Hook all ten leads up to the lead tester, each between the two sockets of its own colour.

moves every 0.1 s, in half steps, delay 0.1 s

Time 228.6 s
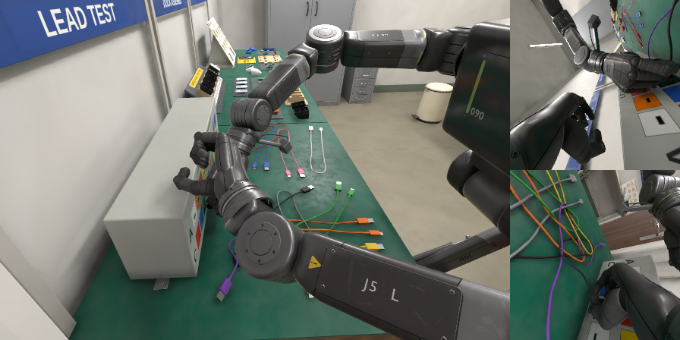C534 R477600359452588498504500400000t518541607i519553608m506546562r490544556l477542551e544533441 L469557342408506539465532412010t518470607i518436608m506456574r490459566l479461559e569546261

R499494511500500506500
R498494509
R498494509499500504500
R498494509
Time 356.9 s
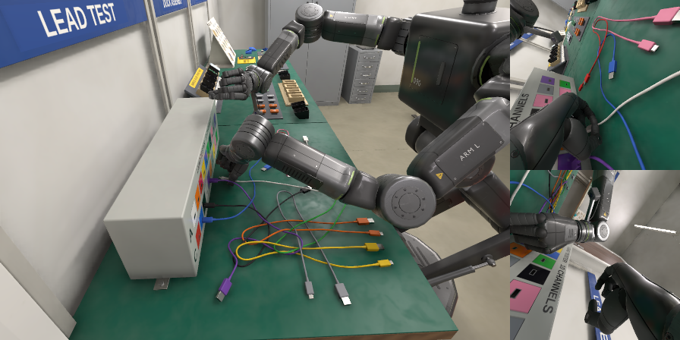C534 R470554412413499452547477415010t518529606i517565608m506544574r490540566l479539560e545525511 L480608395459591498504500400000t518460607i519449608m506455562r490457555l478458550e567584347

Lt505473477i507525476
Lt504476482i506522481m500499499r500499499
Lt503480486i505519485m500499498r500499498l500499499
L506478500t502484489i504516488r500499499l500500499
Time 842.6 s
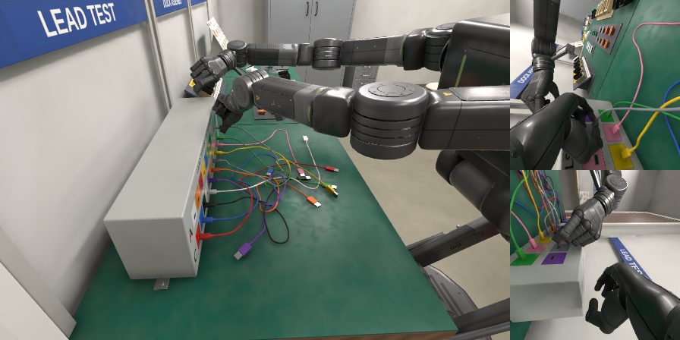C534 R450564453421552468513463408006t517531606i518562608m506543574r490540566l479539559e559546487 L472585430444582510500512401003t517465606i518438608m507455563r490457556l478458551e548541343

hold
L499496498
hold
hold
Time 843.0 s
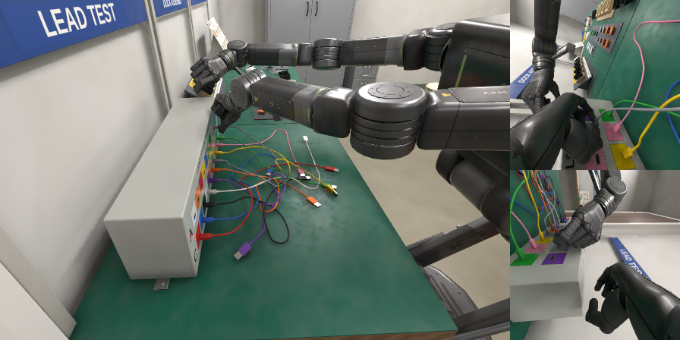C534 R450564453421552468513463408006t517531606i518562608m506543574r490540566l479539559e559546487 L472585430444582510499512401003t517465606i518438608m507455563r490457556l478458551e549541344

L503498497
L505498496
hold
L505498496
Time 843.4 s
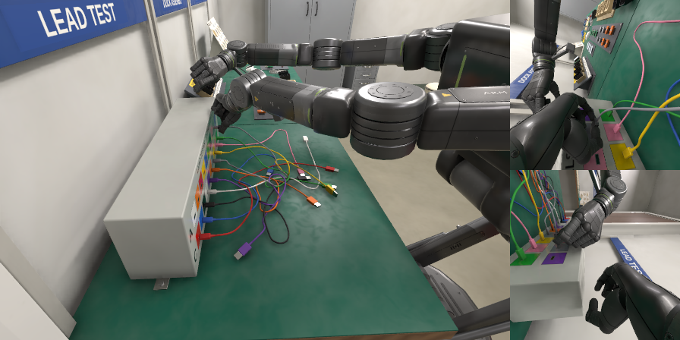C534 R450564453421552468513463408006t517531606i518562608m506543574r490540566l479539559e559546487 L472585430444582510499512401003t517465606i518438608m507455563r490457556l478458551e548541344

L503498497
L501498498
L499498498
L498498499
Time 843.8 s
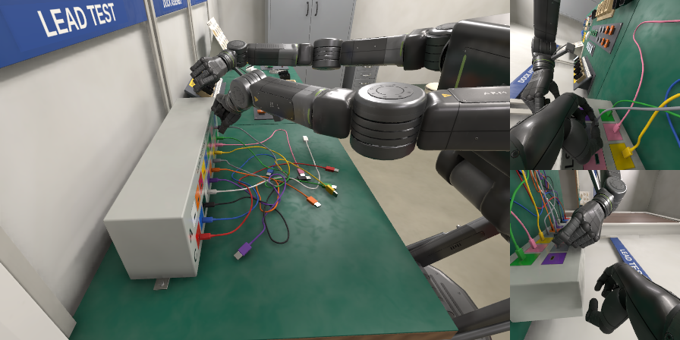C534 R450564453421552468513463408006t517531606i518562608m506543574r490540566l479539559e559546487 L472585430444582510499512401003t517465606i518438608m507455563r490457556l478458551e548542344

hold
hold
hold
L503498497
L505498496
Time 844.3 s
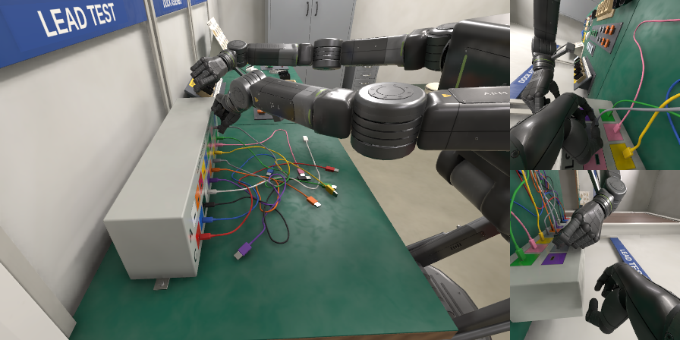C534 R450564453421552468513463408006t517531606i518562608m506543574r490540566l479539559e559546487 L471585431444582511499512401003t517465606i518438608m507455563r490457556l478458551e549542344

L505496496
hold
L503494497
L501496498
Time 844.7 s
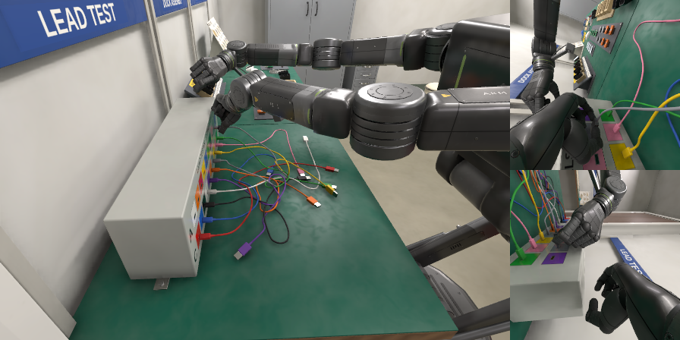C534 R450564453421552468513463408006t517531606i518562608m506543574r490540566l479539559e559546487 L472585430444582510499512401003t517465606i518438608m507455563r490457556l478458551e548542344

L499496498
hold
L497498497
hold
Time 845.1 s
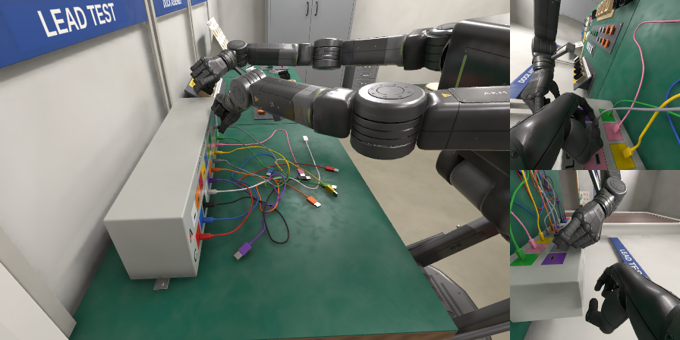C534 R450564453421552468513463408006t517531606i518562608m506543574r490540566l479539559e559546487 L472585430444582510499512401003t517465606i518438608m507455563r490457556l478458551e549542344

hold
hold
L501498498
L505498496
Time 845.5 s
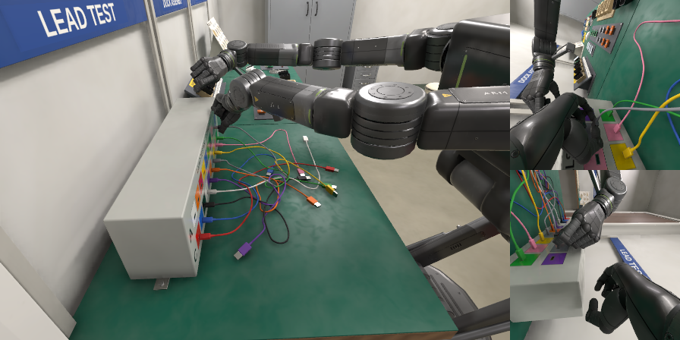C534 R450564453421552468513463408006t517531606i518562608m506543574r490540566l479539559e559546487 L472585431444582510499512401003t517465606i518438608m507455563r490457556l478458551e549542344

L505498496502500499500t503472478i507531473
L503500497504500499500
hold
L501498498
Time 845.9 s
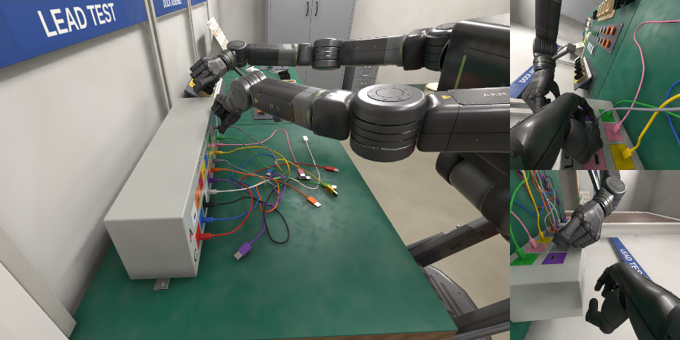C534 R450564453421552468513463408006t517531606i518562608m506543574r490540566l479539559e559546487 L472586431444582512499513401003t517465606i518438608m507455563r490457556l478458551e548542343

L499496496
L497496497501498502500
L497498497504498505500
L499500496505498509500
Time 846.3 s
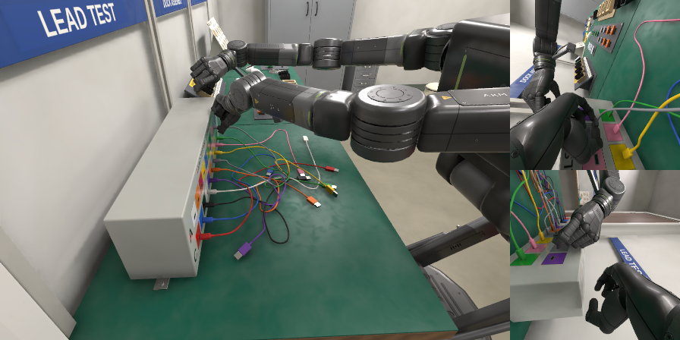C534 R450564453421552468513463408006t517531606i518562608m506543574r490540566l479539559e559546487 L471586431443581512500514401003t517465606i518438608m507455563r490457556l478458551e548542343

L498500494503498510500
L497500497501498510500
L497500497499498511500
L497500497497498511500
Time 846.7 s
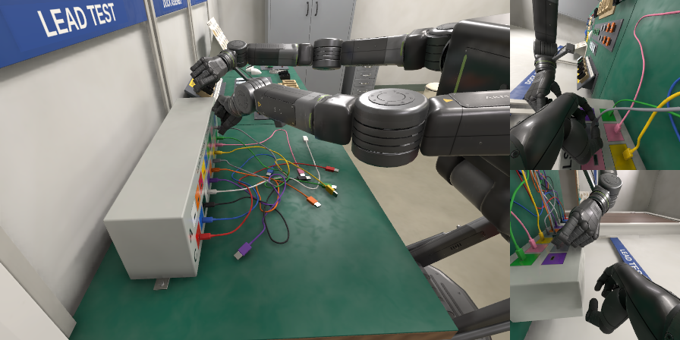C534 R450564453421552468513463408006t517531606i518562608m506543574r490540566l479539559e559546487 L471586431438578513499516401003t517465606i518438608m507455563r490457556l478458551e548543341

L494500495
L494498495498498507500
hold
hold
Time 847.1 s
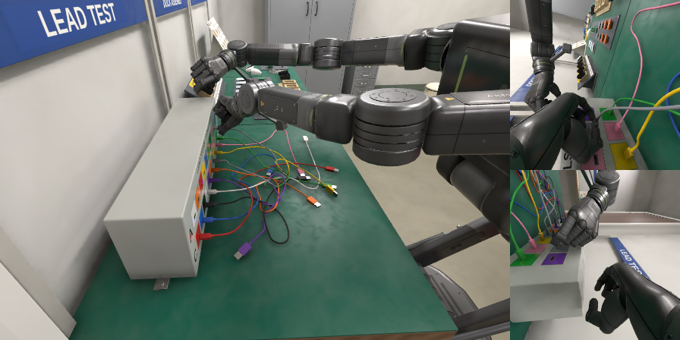C534 R450564453421552468513463408006t517531606i518562608m506543574r490540566l479539559e559546487 L471586431434574511499514401003t517465606i519438607m507455563r490457556l478458551e548542340

hold
hold
L498498494
L501498496
L505498496502500499500
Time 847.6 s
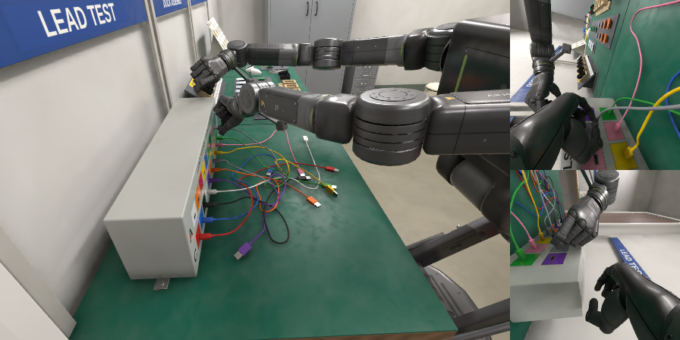C534 R450564453421552468513463408006t517531606i518562608m506543574r490540566l479539559e559546487 L471586431434574511499514401003t517465606i519438608m507455563r490457556l478458551e548542340

L507496496506498498500
L509496495509496495500e501514489
L512494498511496495500
L512496498511496497500
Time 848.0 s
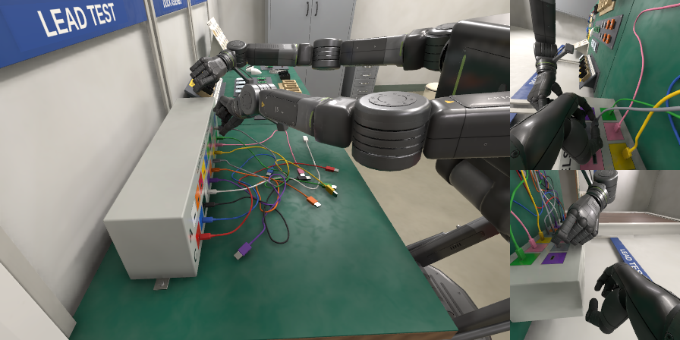C534 R450564453421552468513463408006t517531606i518562608m506543574r490540566l479539559e559546487 L472586430435575513501518402003t517465606i518438608m507455563r490457556l478458551e548543338

L510494499510498497500
hold
hold
hold
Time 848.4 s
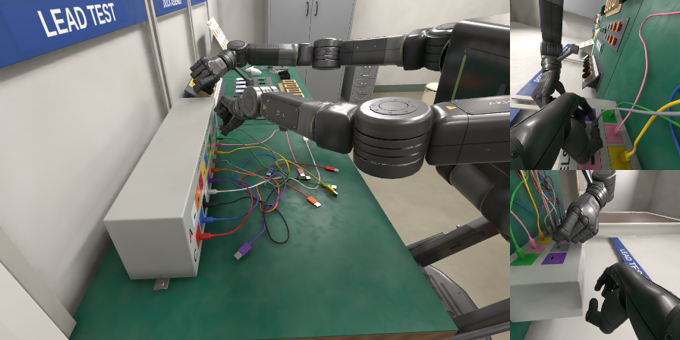C534 R450564453421552468513463408006t517531606i518562608m506543574r490540566l479539559e559546487 L473586430436575516503523403003t517465606i518438608m507455563r490457556l478458551e548544336

hold
Lt504473480i507532475
L503498497
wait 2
L501500498501494502500
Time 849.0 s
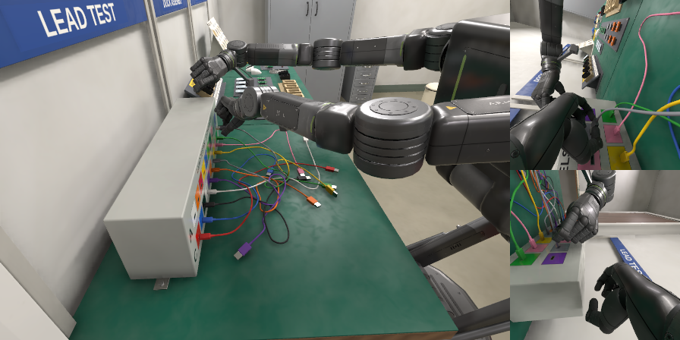C534 R450564453421552468513463408006t517531606i518562608m506543574r490540566l479539559e559546487 L473586430436575516503523403003t517465606i518438608m507455563r490457556l478458551e548544336

L499500498501490502500
L499498498
L498496499500496500500
L498496499
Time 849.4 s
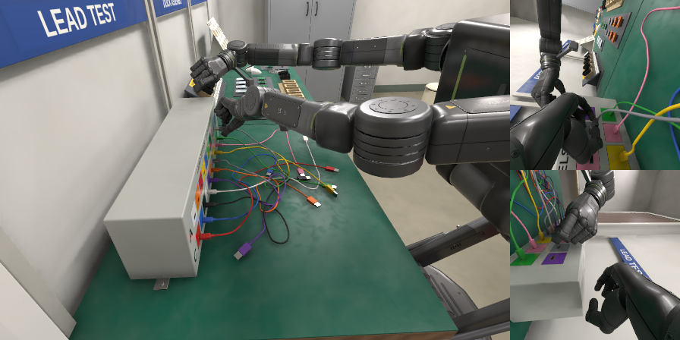C534 R450564453421552468513463408006t517531606i518562608m506543574r490540566l479539559e559546487 L472586430435575513507523403003t517465606i518438608m507455563r490457556l478458551e548544336

L498496499
hold
L499498498499500502500
L499498498
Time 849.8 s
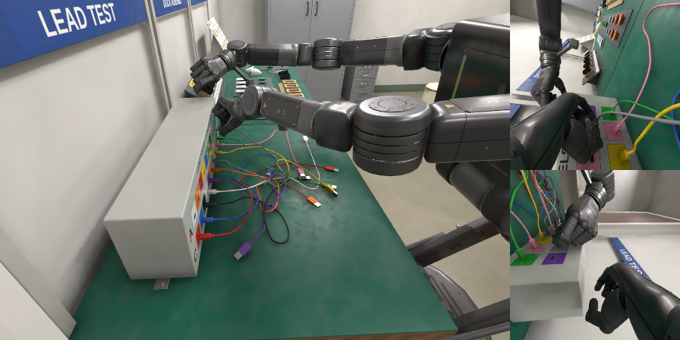C534 R450564453421552468513463408006t517531606i518562608m506543574r490540566l479539559e559546487 L471586430435575512508523403003t517465606i518438608m507455563r490457556l478458551e548544337

L497498497501500504500
hold
L496498495501498502500
hold
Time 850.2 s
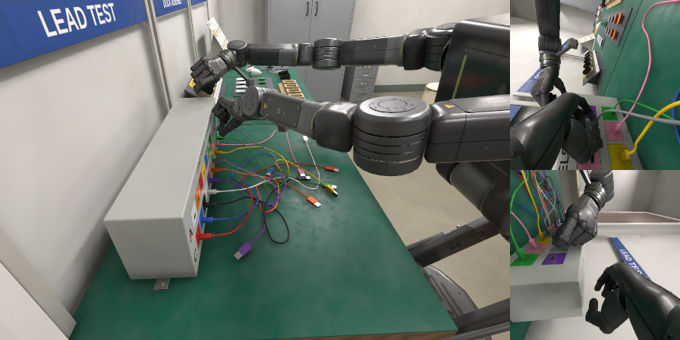C534 R450564453421552468513463408006t517531606i518562608m506543574r490540566l479539559e559546487 L471586430434574513507523403003t517465606i518438608m507455563r490457556l478458551e548544337

hold
L496496495501500502500
hold
hold
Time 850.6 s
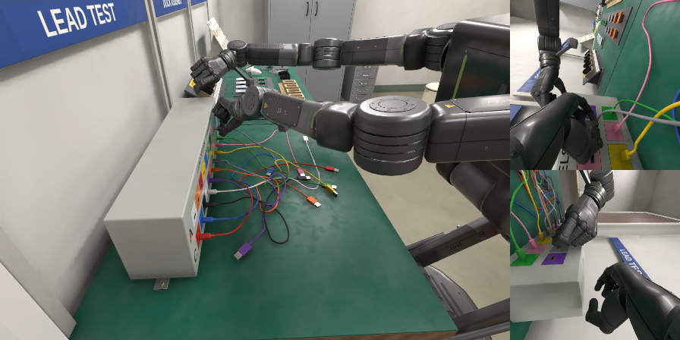C534 R450564453421552468513463408006t517531606i518562608m506543574r490540566l479539559e559546487 L471586430433574512507523403003t517465606i518438608m507455563r490457556l478458551e548545337

L496496495498500501500
L496494495494500500500
L496494495492498500500
L494494494494498502500
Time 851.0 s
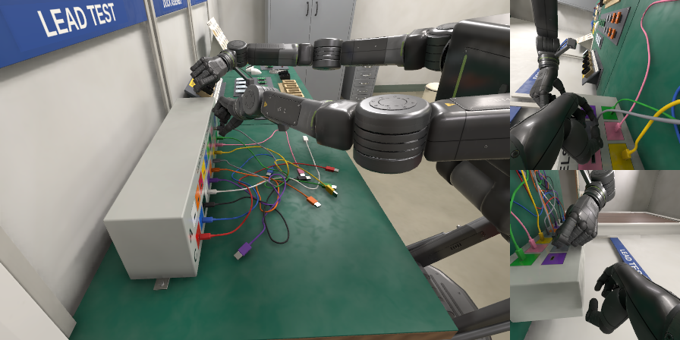C534 R450564453421552468513463408006t517531606i518562608m506543574r490540566l479539559e559546487 L471586430433574510507520402003t517465606i519438608m507455563r490457556l478458551e548544338

L494494494501498504500
L494494495507500504500
L494496495503500503500
L494500495496500501500
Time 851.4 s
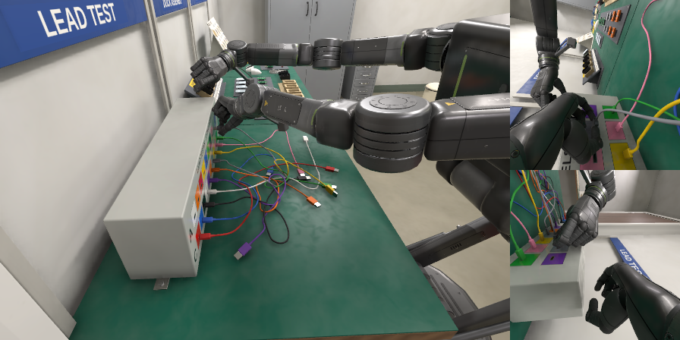C534 R450564453421552468513463408006t517531606i518562608m506543574r490540566l479539559e559546487 L470586430432573511507521403003t517465606i519438608m507455563r490457556l478458551e548544338

L494498495496498501500
L496496493501498502500
hold
hold
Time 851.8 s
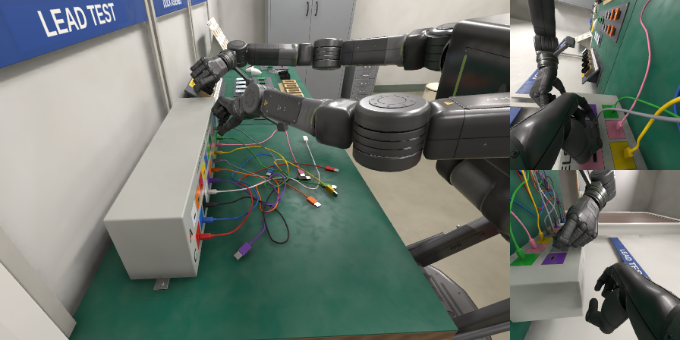C534 R450564453421552468513463408006t517531606i518562608m506543574r490540566l479539559e559546487 L470586430432572509507520402003t516464606i519438608m507455563r490457556l478458551e548544339

hold
L498496494502500501500
L498494494506498505500
L496494493506498506500
L493494492504498507500t506473480i507532473e503518497
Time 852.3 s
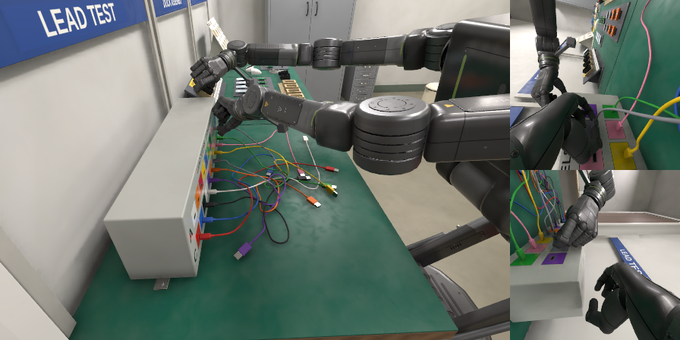C534 R450564453421552468513463408006t517531606i518562608m506543574r490540566l479539559e559546487 L470586430430571510507522403003t516464606i519438608m507455563r490457556l478458551e548544338

L489494493500498506500e502512508
L488494495495498506500e502502514
L490500495497498505500
L489500493504498505500
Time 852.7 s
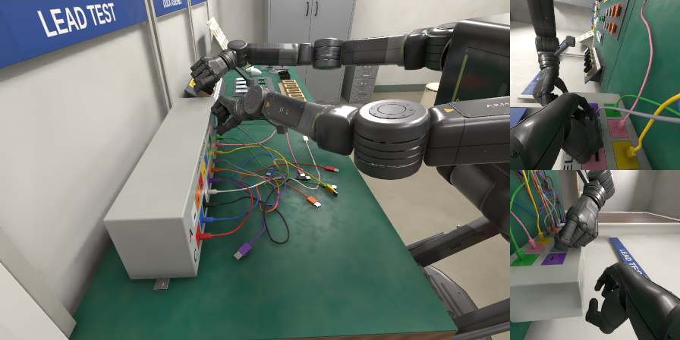C534 R450564453421552468513463408006t517531606i518562608m506543574r490540566l479539559e559546487 L469585430428568509507521402003t517464605i519438608m507455563r490457556l478458551e548546338

Lt505473482
L491500492501498502500
L491500492499498502500
L494500494
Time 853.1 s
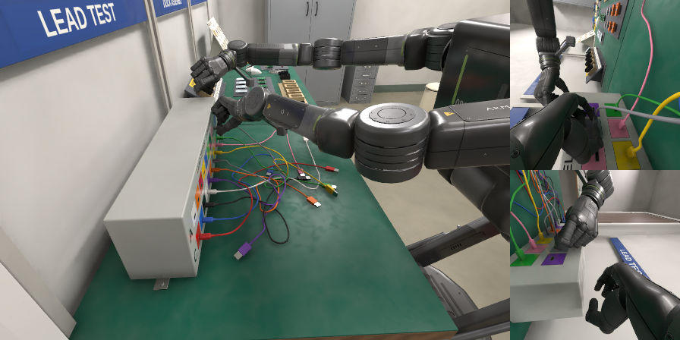C534 R450564453421552468513463408006t517531606i518562608m506543574r490540566l479539559e559546487 L469585430426567510507522403003t517464605i519438608m507455563r490457556l478458551e548548338

hold
hold
hold
L496500493500500500500
L495502491500502500500
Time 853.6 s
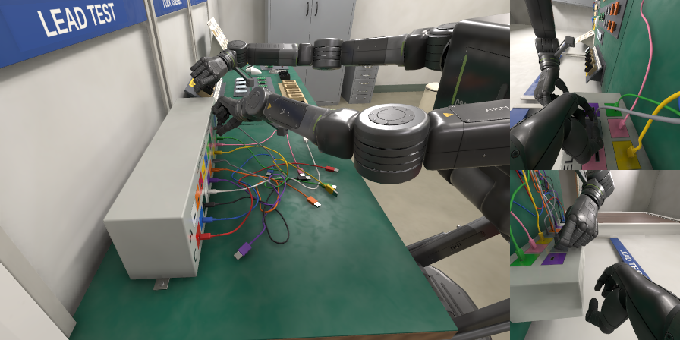C534 R450564453421552468513463408006t517531606i518562608m506543574r490540566l479539559e559546487 L469585430426566509507522403003t517465605i519438608m507455563r490457556l478458551e548548338

L495504491500504500500
L495504491500504500500
L495504491
L495506491
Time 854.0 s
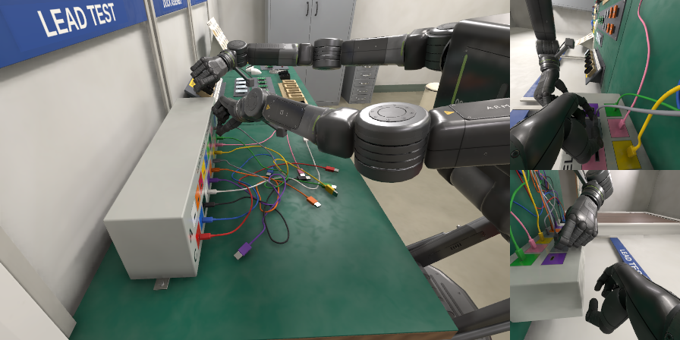C534 R450564453421552468513463408006t517531606i518562608m506543574r490540566l479539559e559546487 L469585430426566512504521402003t517464605i519438608m507455563r490457556l478458551e548547337

L493506492
L493504492498500499500
hold
hold
